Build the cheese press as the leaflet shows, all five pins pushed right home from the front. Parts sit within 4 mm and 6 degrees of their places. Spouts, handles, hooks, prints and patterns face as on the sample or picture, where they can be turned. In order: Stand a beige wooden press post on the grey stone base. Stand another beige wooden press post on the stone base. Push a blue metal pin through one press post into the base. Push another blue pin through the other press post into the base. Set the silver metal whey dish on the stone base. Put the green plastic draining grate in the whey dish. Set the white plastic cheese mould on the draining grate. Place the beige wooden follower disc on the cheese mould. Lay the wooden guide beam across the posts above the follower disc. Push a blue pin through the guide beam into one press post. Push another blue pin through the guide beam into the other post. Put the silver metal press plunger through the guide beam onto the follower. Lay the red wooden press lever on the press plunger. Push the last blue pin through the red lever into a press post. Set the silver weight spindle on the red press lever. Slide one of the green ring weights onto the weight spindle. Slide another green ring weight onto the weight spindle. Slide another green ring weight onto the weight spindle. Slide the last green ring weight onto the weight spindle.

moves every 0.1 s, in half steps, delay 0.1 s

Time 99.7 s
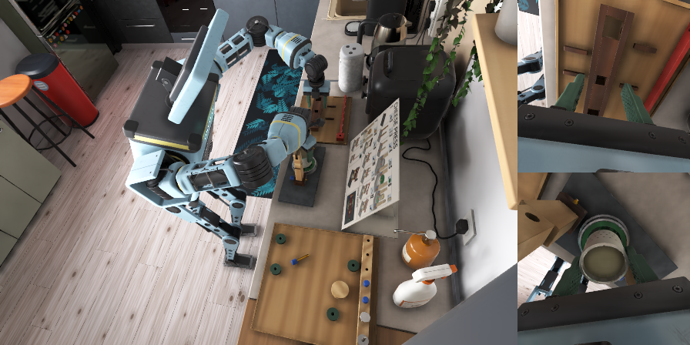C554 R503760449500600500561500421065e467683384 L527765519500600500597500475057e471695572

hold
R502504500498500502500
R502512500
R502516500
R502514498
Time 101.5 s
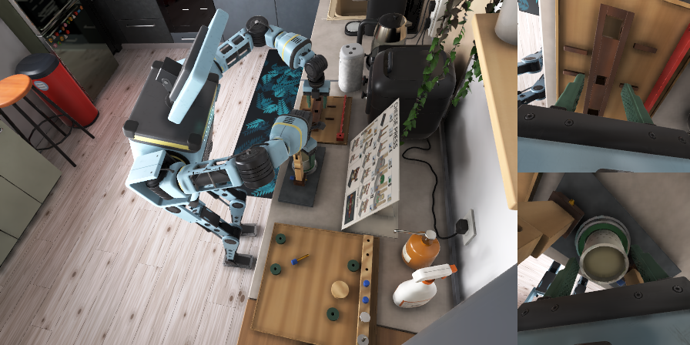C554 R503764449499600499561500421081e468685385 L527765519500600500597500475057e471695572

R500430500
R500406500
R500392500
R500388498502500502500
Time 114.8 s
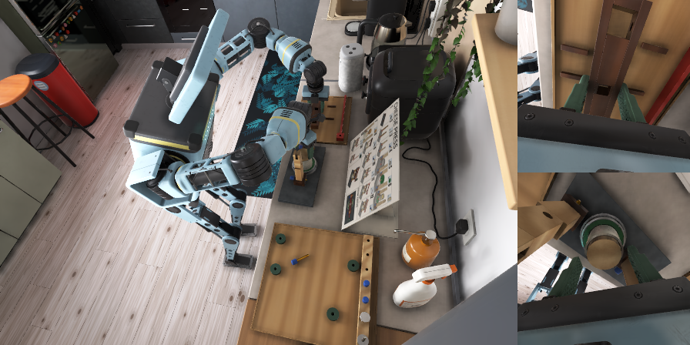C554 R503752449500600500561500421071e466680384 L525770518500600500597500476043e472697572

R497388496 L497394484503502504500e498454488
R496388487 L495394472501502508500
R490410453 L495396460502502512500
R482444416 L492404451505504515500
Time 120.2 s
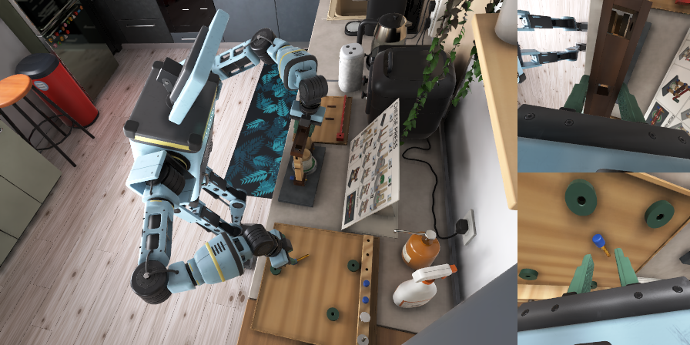C554 R485767349538592509476500597034e393706314 L505726446480598506593521470043e482676513

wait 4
L500498502
hold
hold
hold
L500500498498500500500
L500502498
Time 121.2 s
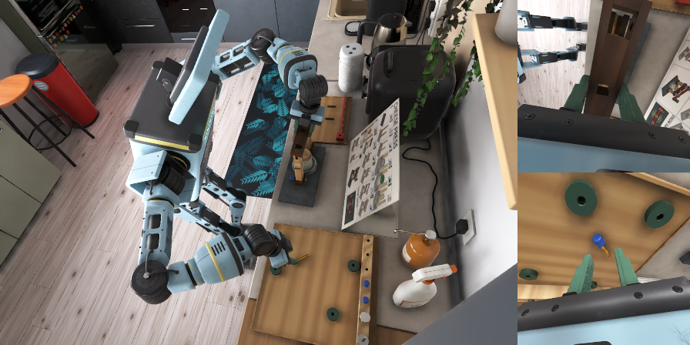C554 R485767349538592509476500597034e393706314 L505726447480598506593521470043e482675514

L500504500
L500504500
L500506500
L500506500
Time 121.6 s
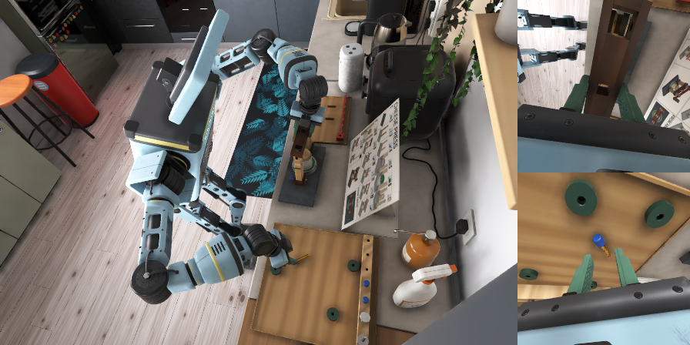C554 R485767349538592509476500597034e393706314 L505726446480598505593520470043e482676514

hold
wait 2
L498500500
L494500501
L492500501
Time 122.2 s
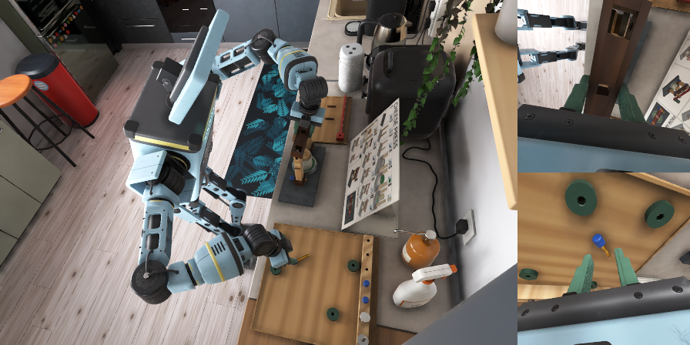C554 R485767349538592509476500597034e393706314 L505727446480598505593520470043e482676514

L494498501500500498500e495490507
L496500501497500492500e494484513
L496500501495500485500
L498504502495500481500
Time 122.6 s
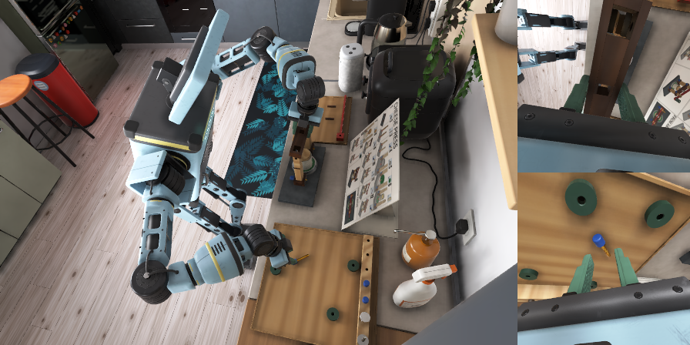C554 R485767349538592509476500597034e393706314 L503727447483598504594518470043e482674516

L500502500493500483500
L500502500496500490500
hold
hold
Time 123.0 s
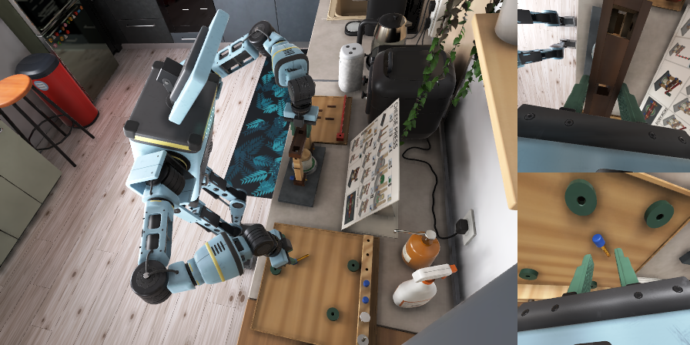C554 R485766349538592509476500597034e393707314 L503728447494600501595506469043e481672520

hold
L500506500499500496500
L502510500497500492500
L504516499497500492500
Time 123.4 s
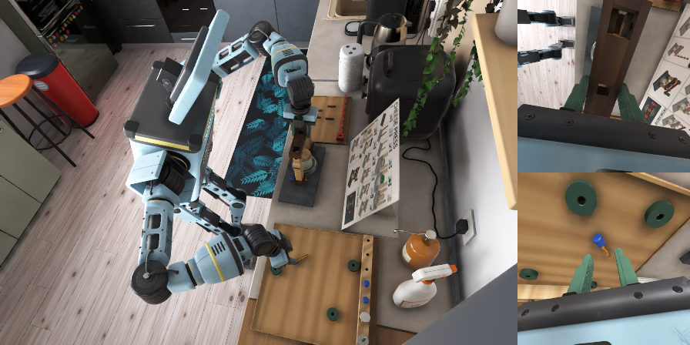C554 R485767349538592509476500597034e393707314 L503729447496600501595504469043e481672521

L502520500497500494500
L500530500
L500536500
L500544500e506512497
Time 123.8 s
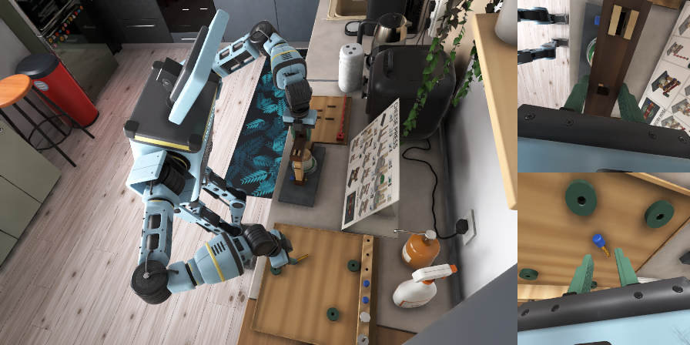C554 R485767349538592509476500597034e393707314 L504734447500600499595500469043e481673522

L500546500502500500500
L500542500
L500538500
L500528500
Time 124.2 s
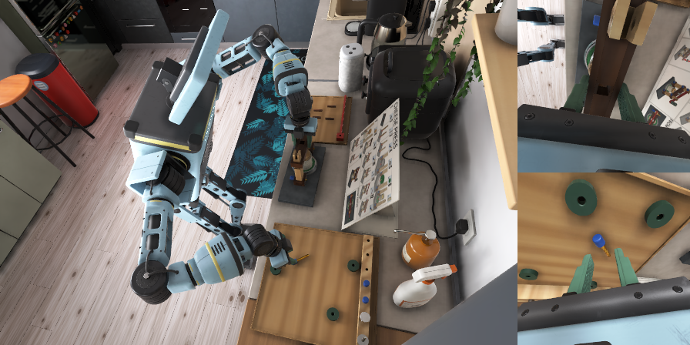C554 R485767349538592509476500597034e393706314 L504744447500600499595500469043e483677522

L498518500
L500508500
hold
hold
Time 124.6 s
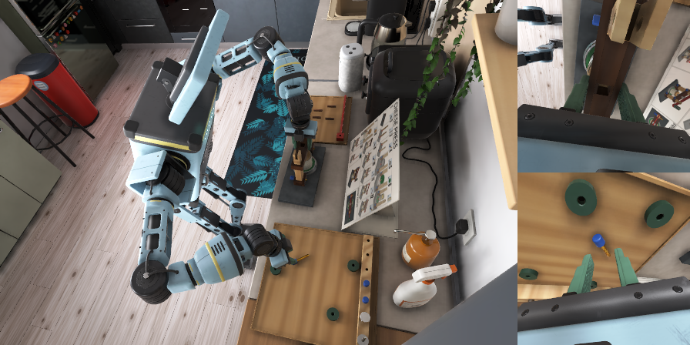C554 R485766349538592509476500597034e393706314 L504747447500600499595500470043e484679522

hold
L500504500500500500517
hold
hold
hold
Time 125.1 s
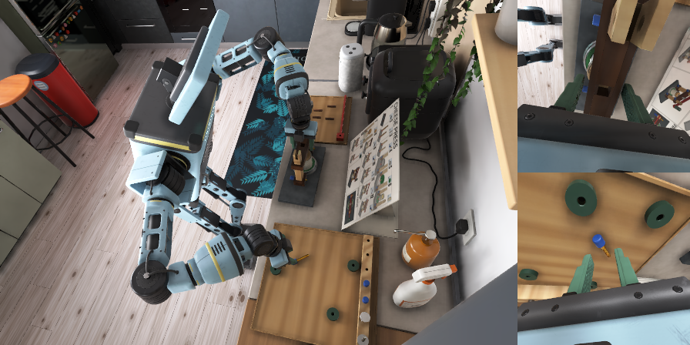C554 R485767349538592509476500597034e393707314 L504747447500600500595500470060e484679522

hold
hold
R499512496500498502500
R499526492498496502500
R497536492e506496499
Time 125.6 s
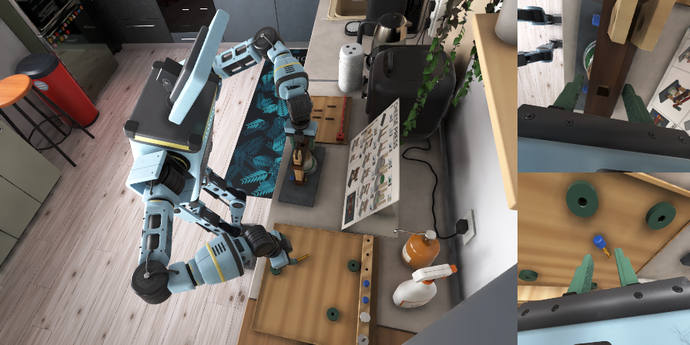C554 R485768349537592510475500597034e393707314 L504747447500600499595500470060e484679522

R497540494500498502500
R499532496
R498528498
R500514500
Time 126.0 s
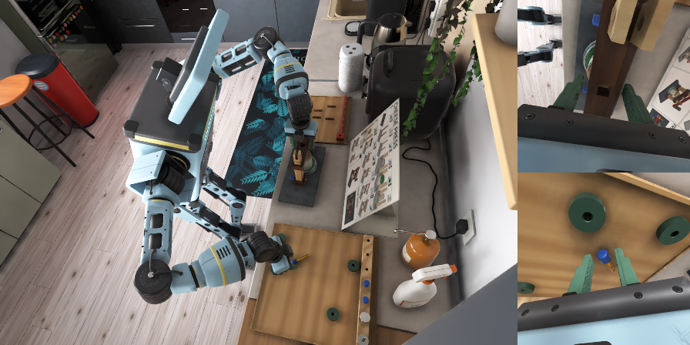C554 R484776348536593510474499597034e394706315 L504747447500600499595500470060e484679522

hold
hold
R500500500500500500466
hold
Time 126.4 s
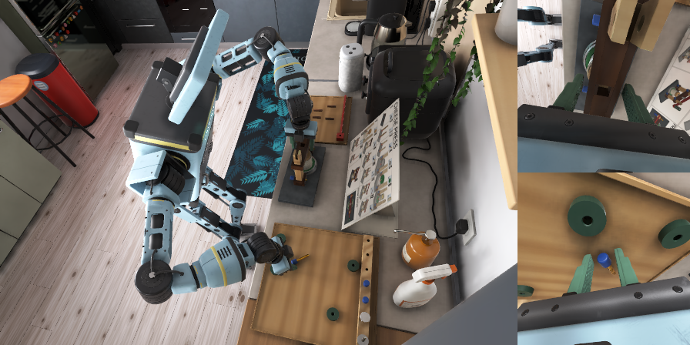C554 R484777348536593510474500597034e395707315 L504747447500600499595500470060e484679522

hold
hold
hold
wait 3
R500484500 L500482500
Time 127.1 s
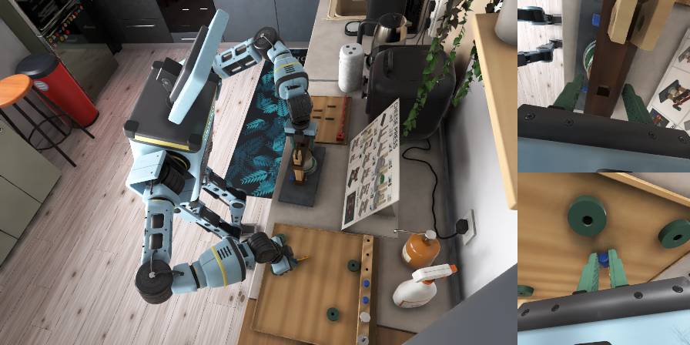C554 R484777348536593510474499597016e395707315 L504747447500600499595500470060e484679522

R500466500 L500460500
R502446500e496498501 L500428500e486466502
R501434504e492492499 L500408500500502500500e480456501
R497426519500502498500 L499410496500512500500
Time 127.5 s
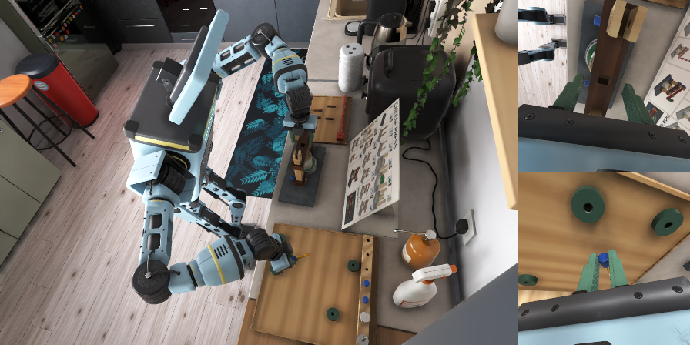C554 R485769348536593510474500597016e393706315 L504736447500600499595500469060e482675522

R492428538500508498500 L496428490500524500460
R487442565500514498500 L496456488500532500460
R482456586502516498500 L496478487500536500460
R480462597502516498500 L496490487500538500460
